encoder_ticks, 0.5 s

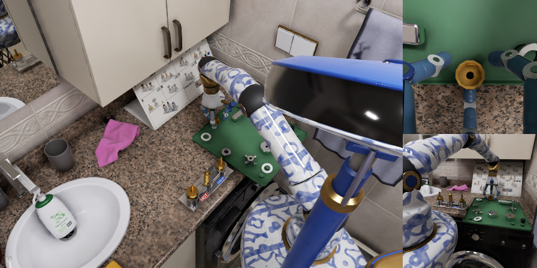R joints -20 60 -13 57 7 74 -86, 618 119 33, -15 -11 -98, -11 99 -10, 51, tips 0 -33 147, 29 16 147, -29 17 146. Torso joints 570. Base. Camera -260 428 1071, 61 -17 -77, -26 -97 1
1819,2731,1895,2696,2132,2891,1069,51,0,-33,147,29,16,147,-29,17,146,570,0,0,2048

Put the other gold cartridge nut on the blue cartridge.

1818,2699,1894,2739,2129,2880,1063,49,0,-34,147,29,16,147,-28,17,147,570,0,0,2048
